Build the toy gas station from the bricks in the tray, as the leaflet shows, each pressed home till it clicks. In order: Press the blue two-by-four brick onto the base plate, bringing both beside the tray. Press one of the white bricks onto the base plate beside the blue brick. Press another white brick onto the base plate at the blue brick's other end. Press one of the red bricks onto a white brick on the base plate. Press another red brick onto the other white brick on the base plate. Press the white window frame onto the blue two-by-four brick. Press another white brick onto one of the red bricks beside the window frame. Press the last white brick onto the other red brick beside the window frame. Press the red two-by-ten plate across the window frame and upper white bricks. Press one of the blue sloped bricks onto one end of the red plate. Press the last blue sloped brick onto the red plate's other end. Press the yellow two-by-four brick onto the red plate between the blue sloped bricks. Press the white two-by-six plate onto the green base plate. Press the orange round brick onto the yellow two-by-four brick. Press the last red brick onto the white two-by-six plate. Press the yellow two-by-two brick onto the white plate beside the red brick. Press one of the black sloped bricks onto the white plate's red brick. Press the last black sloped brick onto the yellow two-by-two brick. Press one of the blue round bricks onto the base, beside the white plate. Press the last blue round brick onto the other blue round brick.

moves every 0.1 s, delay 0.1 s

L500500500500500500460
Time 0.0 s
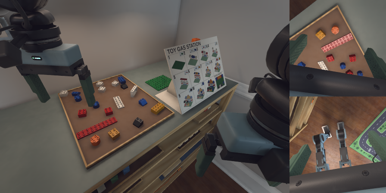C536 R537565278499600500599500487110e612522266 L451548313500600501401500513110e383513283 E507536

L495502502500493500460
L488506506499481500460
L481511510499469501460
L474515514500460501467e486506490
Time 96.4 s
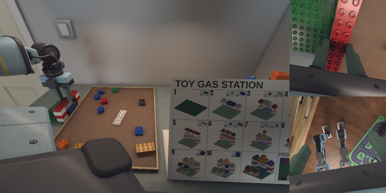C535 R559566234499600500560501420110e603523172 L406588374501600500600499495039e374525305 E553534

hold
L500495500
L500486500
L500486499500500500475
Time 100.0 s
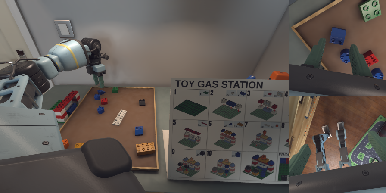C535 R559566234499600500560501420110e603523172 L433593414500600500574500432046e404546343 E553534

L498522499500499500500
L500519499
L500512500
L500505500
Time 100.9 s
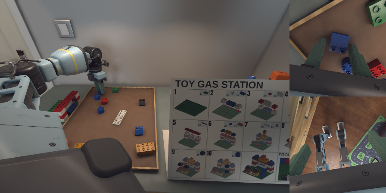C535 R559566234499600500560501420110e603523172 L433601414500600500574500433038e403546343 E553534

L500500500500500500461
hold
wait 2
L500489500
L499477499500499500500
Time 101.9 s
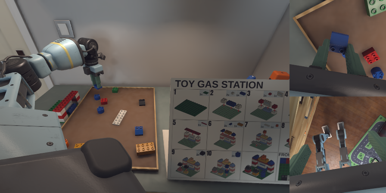C535 R559566234499600500560501420110e603523172 L429587410500600501581501442030e397539338 E553534

L465482467500478500500
L464488466499478499500
L467492470499477499500
L474494475500478500500
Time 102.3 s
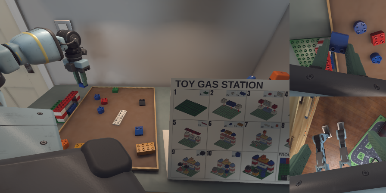C535 R559566235499600500560501420110e603523172 L414580396500600501596500471030e384530323 E553534

L483500483500483500500
L491505491499488500500e494500491
L496505497499494500500
hold
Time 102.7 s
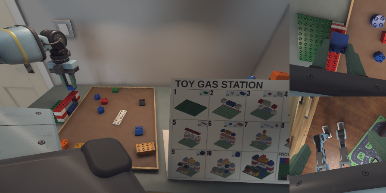C535 R559566234499600500560501420110e603523172 L407580390500600500600500494030e380528317 E553534

hold
hold
L500505501
L500509501
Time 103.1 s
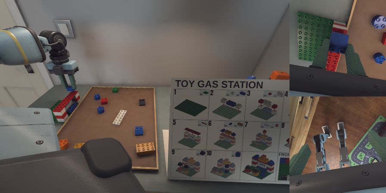C535 R559566234499600500560501420110e603523172 L407581390500600500600500494030e380528317 E553534

L500509500
L500506500
L500503500
L500502500
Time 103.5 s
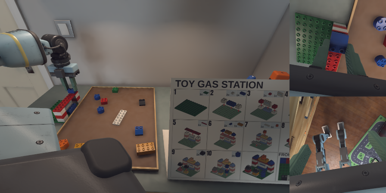C535 R559566234499600500560501420110e603523172 L407584390500600500600500494030e380528318 E553534

L500502502
hold
L501502500
L501503497
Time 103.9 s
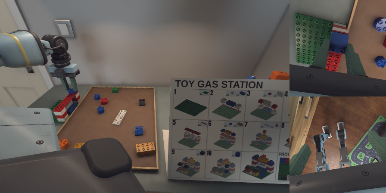C535 R559566234499600500560501420110e603523172 L407584390500600500600500494030e380528318 E553534

L499504497500500500500
L497506499
L498510500
L499512501
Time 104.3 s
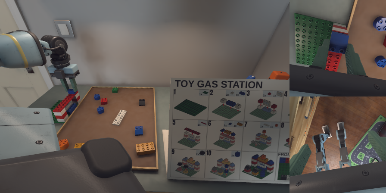C535 R559566235499600500560501420110e603523173 L407585390501600501600500494030e380528317 E553534

L500507501
L499504501
L499503500
hold
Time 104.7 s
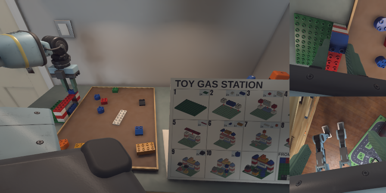C535 R559566234499600500560501420110e603523172 L407585390500600500600500494030e380528317 E553534

hold
L500500500500500500500
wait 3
L500500500500500500510
hold
hold
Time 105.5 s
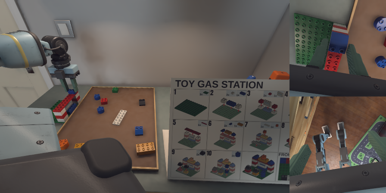C535 R559566234499600500560501420110e603523172 L407585390500600500600500494040e380528317 E553534

hold
hold
L500491500
L501479500500500500505
L514473496
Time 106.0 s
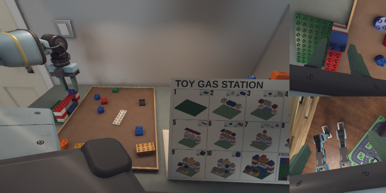C535 R559566234499600500560501420110e603523172 L407581390500600500600500494045e380527317 E553534

L531474491
L546486486e505501508
L554499484
L557508483500501500500
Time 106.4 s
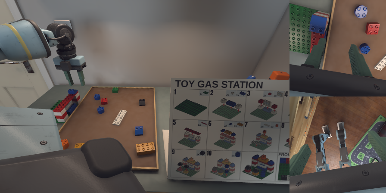C535 R559566234499600500560501420110e603523172 L425574384500600501600500494045e382527320 E553534

L556511482
L557511482
L557511482499501500500e519519527
L557511482
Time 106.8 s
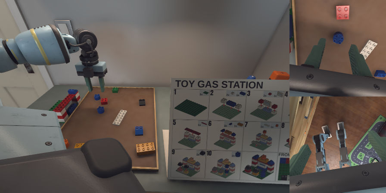C535 R559566234499600500560500420110e603523173 L449579376499600500600501493045e389532329 E553534

L557511483
L557511483
L557511482
L557511482500501500500
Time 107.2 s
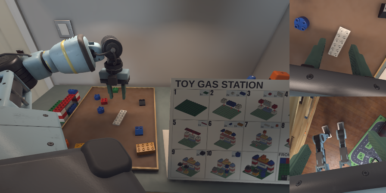C535 R559566234499600500560500420110e603523172 L474583368499600500600501493045e403545343 E553534

L557511482
L557511482
L557511482e553521516
L555510482500501500500e548507512
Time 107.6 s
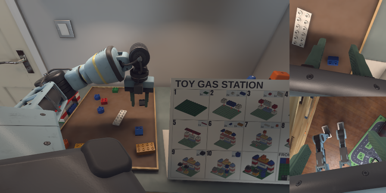C535 R559566234499600500560500420110e603523172 L498588360499600500600501492045e426559352 E553534

L551509484e545499509
L543508487e537497506
L533506490e528494504
L519504494e515495502
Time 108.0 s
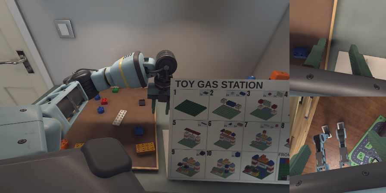C535 R559566234499600500560500420110e603523172 L517592354499600500600501492045e443557355 E553534

L507501498
hold
hold
hold
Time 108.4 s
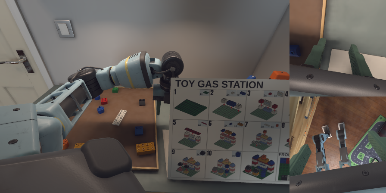C535 R559566234499600500560501420110e603523172 L519592354500600500600500492045e445557355 E553534

B494496507
B481489520
B469481534
B463477541
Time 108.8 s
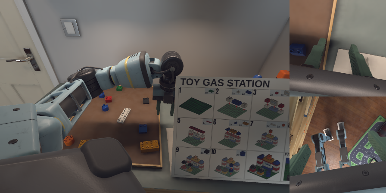C535 R559566234499600500560500420110e603523172 L519592354499600499600501492045e444557354 E553535

B465478538
B475485527
L502503502500500500500 B490494511
hold
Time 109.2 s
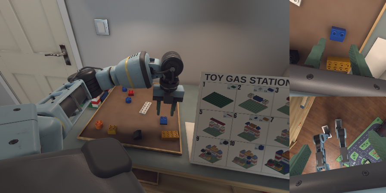C534 R559566235500600501560501420110e604523173 L519591354500600501600500491045e445557356 E553534

hold
hold
hold
hold
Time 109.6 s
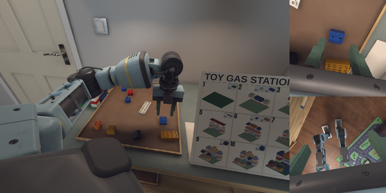C535 R559566234499600500560501420110e603523173 L519592354500600500600500491045e445557355 E553534

hold
L500502501
L498508501
L497515501500499500500
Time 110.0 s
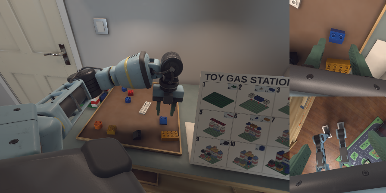C535 R559566234499600500560501420110e603523172 L519593354500600500600500491045e444557355 E553534

L498519501
L499519501
L500513500
L500506500
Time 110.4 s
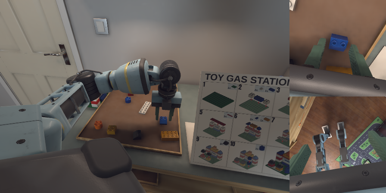C535 R559566234499600500560501420110e603523172 L518601354500600500600500492045e443560354 E553534

hold
hold
L500500500500500500460
L500500500500500500460
L500500500500500500460
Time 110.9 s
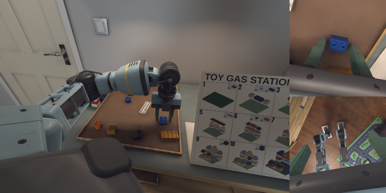C535 R559566234499600500560501420110e603523172 L518601354500600500600500492035e443560354 E553534

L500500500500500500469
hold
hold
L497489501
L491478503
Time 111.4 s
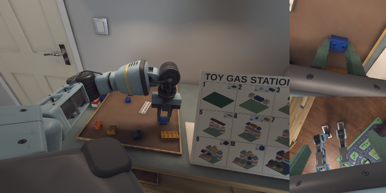C535 R559566234499600500560501420110e603523172 L518599354500600500600500492030e442559354 E553534

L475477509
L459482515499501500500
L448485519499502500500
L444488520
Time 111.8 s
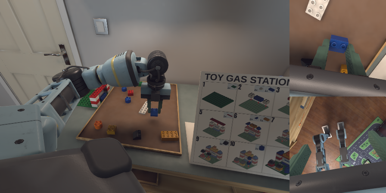C535 R559566234499600500560501420110e603523172 L502591360500600500600500491031e428554353 E553534

L444489520500502500500
L445489520500502500500
L444488521500502501500
L443488521500502500500
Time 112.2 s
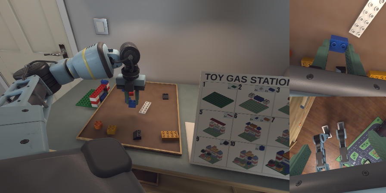C535 R559566234499600500560501420110e603523172 L478586369500600500599500488030e407547345 E553534

L444489521500502500500
L444489520500502500500e470487477
L444489520500502500500
L445489520500502500500
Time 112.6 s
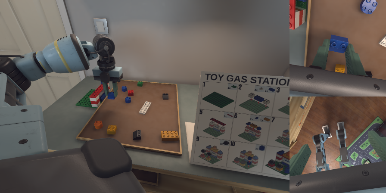C535 R559566234499600500560501420110e603523172 L454581378501600500599499485030e392540334 E553534

L451491518500502501500
L460494515500502501500
L474500510
L485504505500501500500
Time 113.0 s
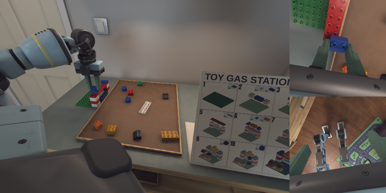C535 R559566234499600500560501420110e603523172 L436578385500600500598500482030e387537328 E553534

L494504502
L498502501
hold
hold
hold
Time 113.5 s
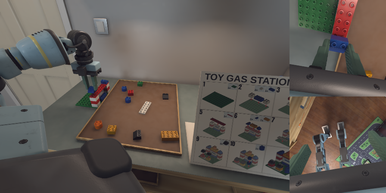C535 R559566234499600500560501420110e603523172 L435580385500600500598500482030e386537327 E553534

hold
hold
L501500500
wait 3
L500506499
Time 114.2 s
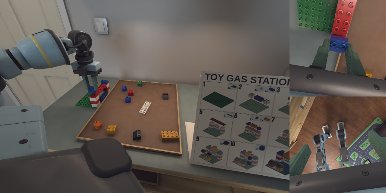C535 R559566234499600500560501420110e603523172 L435580385500600500598500482030e386537327 E553534

L501512498
L501511498
L500506499
L500504500
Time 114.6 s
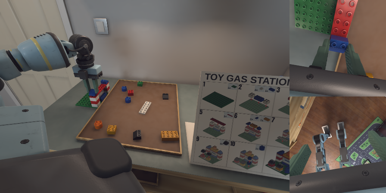C535 R559566234499600500560501420110e603523172 L435584385500600500598500482030e385537327 E553534

hold
L500502502
hold
L501502500
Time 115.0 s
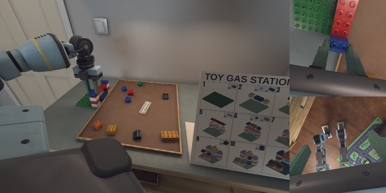C535 R559566234499600500560501420110e603523172 L435584385500600500598500482030e386537327 E553534

L502503498
L500504498
L497506499e497502497
L498510500e498503498
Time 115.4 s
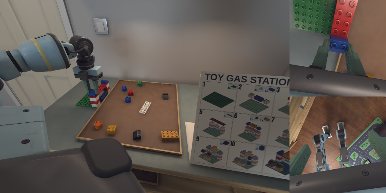C535 R559566234499600500560501420110e603523173 L435584385500600500598500481030e385537327 E553534

L499513500e500501500
L500510500e500500500
L500506500e500500500
Le499501499
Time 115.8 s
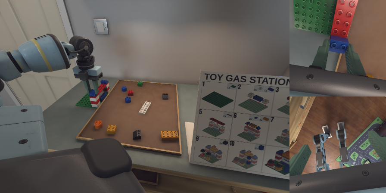C535 R559566234499600500560501420110e603523173 L435584385500600500598500482030e385537327 E553534

hold
hold
hold
L499500500
L499495500
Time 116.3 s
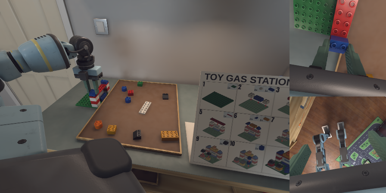C535 R559566234499600500560501420110e603523172 L435584385500600500598500481030e385537327 E553534

L500493500
L501495500
hold
hold
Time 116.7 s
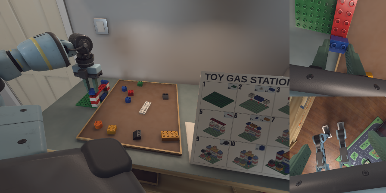C535 R559566234499600500560501420110e603523172 L435582385500600500598500482030e386537327 E553534

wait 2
L499501500
L498503500
L499505500
L500505500
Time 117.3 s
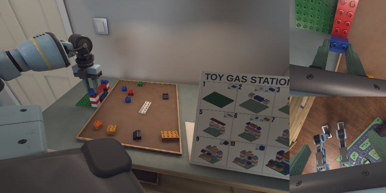C535 R559566234499600500560501420110e603523172 L435583385500600500598500482030e385537327 E553534

L500504500
L500503500
L500502501
L500502502
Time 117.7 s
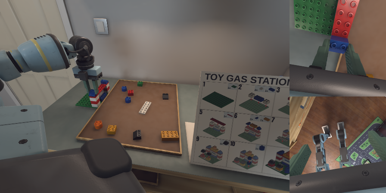C535 R559566234499600500560501420110e603523172 L435584385500600500598500482030e385537327 E553534

L501502500
L501503498
L499504498
L497506499
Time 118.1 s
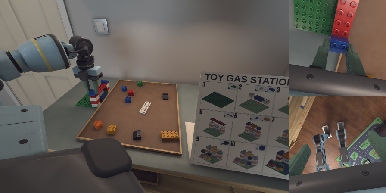C535 R559566234499600500560501420110e603523172 L435585385500600500598500482030e385537326 E553534

L498509500
L500512500
L500507500
L500503500
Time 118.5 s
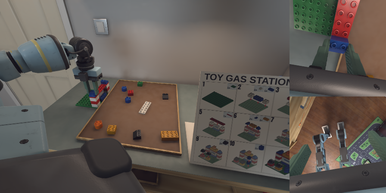C535 R559566235499600500560501420110e603523173 L435585385500600500598500482030e385537327 E553534

hold
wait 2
L500500500
hold
hold
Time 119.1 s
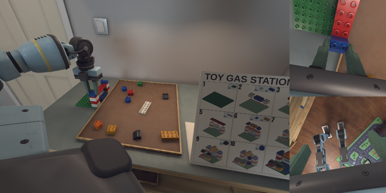C535 R559566234499600500560501420110e603523172 L435585385500600500598500481030e385537326 E553534

hold
L500500500500500500510
hold
hold
hold
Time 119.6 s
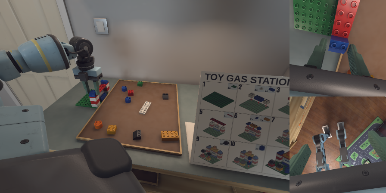C535 R559566234499600500560501420110e603523172 L435585385500600500598500481040e385537326 E553534

L500497500
L500490501
L503483500501504500505
L509476496500516500500
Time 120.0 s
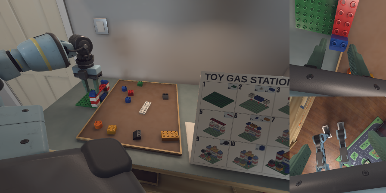C535 R559566234499600500560501420110e603523172 L435581385500600500598500479041e386537327 E553534

L517476491500529500500
L526484485500540500500
L531493481499547500500e508508510
L534501480499550500500
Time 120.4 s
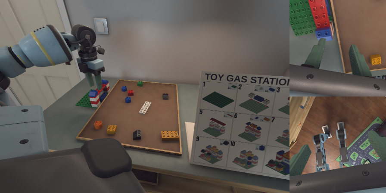C535 R559566234499600500560501420110e603523172 L445574379500600500572500431045e389538330 E553534

L534505480500550499500
L534508479499550500500
L534508479499550500500
L534508480499550499500
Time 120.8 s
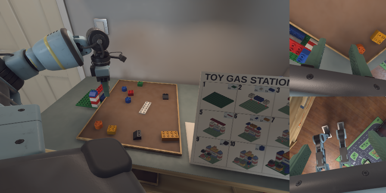C535 R559566234499600500560501420110e603523172 L460577370499600500505500400045e394541335 E553534

L534508480499549499500
L534508480500550500500
L534508480500550500500
L534508480499550499500
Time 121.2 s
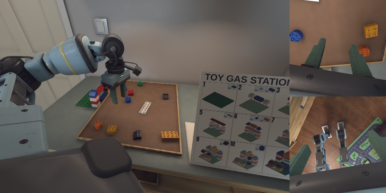C535 R559566234499600500560500420110e603523172 L475581361499600501435500424045e403544342 E553534

L534508479499550499500
L534507479499550500500
L534508480500549500500e531511515
L534508480500549500500e534509514
